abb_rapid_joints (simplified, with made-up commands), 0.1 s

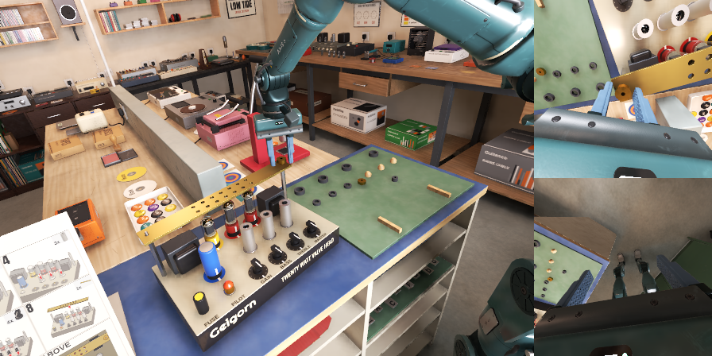R joints 102 13 -85 79 -80 99 -112, 481 -10 324, 0 0 -100, 0 -100 0, 110. L joints 18 125 -69 91 133 -51 159, 178 665 190, 0 0 -100, -35 94 0, 36. Torso joints 502. Base. Camera -475 520 542, 82 24 -52, 21 -97 -12
T_ROB_R: MoveAbsJ [101.6,12.5,-85.4,79.0,-80.1,99.1,-112.2], v10, fine, tool0;
T_ROB_R: g_MoveTo 110.0;
T_ROB_L: MoveAbsJ [17.8,125.1,-68.7,91.2,133.2,-51.5,159.1], v10, fine, tool0;
T_ROB_L: g_MoveTo 35.8;
Set_torso [502.5];
Set_base [0.0,0.0,0.0];

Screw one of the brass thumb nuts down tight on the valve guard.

T_ROB_L: MoveAbsJ [18.8,124.8,-68.8,91.2,132.2,-52.0,156.3], v40, fine, tool0;
T_ROB_L: g_MoveTo 14.6;
Set_base [-0.1,-0.1,0.0];
